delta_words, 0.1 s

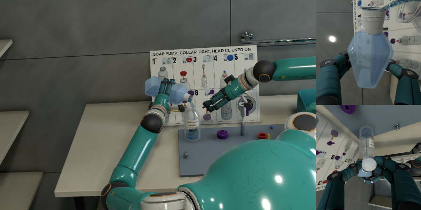R 125 794 1452, -72 61 32, -40 1 -91, 22, tips 0 -20 145, 12 21 146, -12 18 146. L -13 788 1547, 28 -1 96, -4 100 2, 55, tips 0 38 145, 12 -35 146, -12 -35 146. Base. Camera 1768, -4 48 88, 100 7 0

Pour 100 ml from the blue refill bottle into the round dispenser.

R right 0 close 15t500528486i500474489m500480492 L up 1 tipaway 0 close 15t500460486i500532490m500530491 B500500500
